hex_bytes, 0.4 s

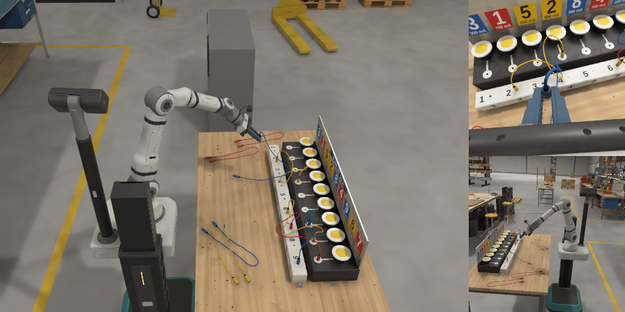R 129 1196 1677, 72 69 -9, -12 0 -99, 11. Base. Camera 1480, 1 62 79, 100 -1 0

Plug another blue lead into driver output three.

70F758D507C77CB83CFFF800800800
